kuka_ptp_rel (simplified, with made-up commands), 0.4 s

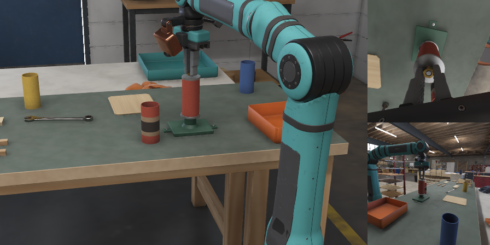R joints -24 -8 95 0 93 -101, 523 204 1084, 0 0 -100, -82 -58 0, 16. Camera -1025 277 1537, 93 -3 -37, -3 -100 1

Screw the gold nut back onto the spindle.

PTP_REL {A1 0.05, A2 -0.03, A3 0.05, A4 0.10, A5 -0.09, A6 46.00}
GRIP(0.0)
